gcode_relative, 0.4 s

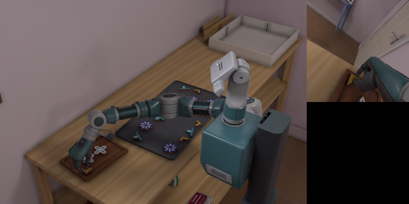R 570 270 882, 0 2 -100, 9 100 2, 0, tips 15 36 124, 16 56 125, 7 45 63, -10 43 56, -22 42 51. Base. Camera -396 1088 2091, 48 -66 -58, -81 -59 0

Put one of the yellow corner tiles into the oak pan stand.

G91 G1 X1.0 Y-0.9 Z-0.5
